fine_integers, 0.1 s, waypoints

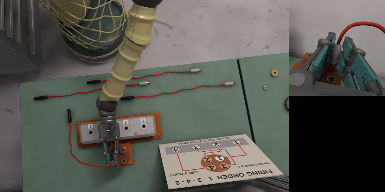R 704 -772 182, 56 -83 1, -83 -56 1, 17. Camera 779 -642 1175, -8 16 -98, 89 45 0
70404,-77196,18222,16269,-8489,16272,1681

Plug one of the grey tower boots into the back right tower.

70416,-77186,18416,16401,-8570,16192,3428
